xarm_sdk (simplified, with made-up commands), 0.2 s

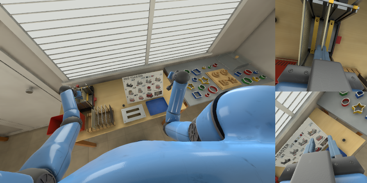R 509 -422 371, 62 -29 -73, -59 -78 -19, 40. L 679 384 144, 27 0 -96, 0 -100 0, 3. Base. Camera 98 -20 914, 54 -15 -83, -27 -96 0
right.set_servo_cartesian([509.3, -421.7, 370.9, -165.6, -41.2, -46.7])
right.set_gripper_position(364)
left.set_servo_cartesian([678.9, 384.4, 143.8, 180.0, -15.5, -0.1])
left.set_gripper_position(28)
base.move(0.0, 0.0, 0.0)

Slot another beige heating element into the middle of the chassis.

right.set_servo_cartesian([510.1, -421.3, 370.5, -165.7, -41.2, -46.6])
left.set_servo_cartesian([678.3, 384.6, 141.4, 180.0, -15.4, -0.2])
left.set_gripper_position(128)
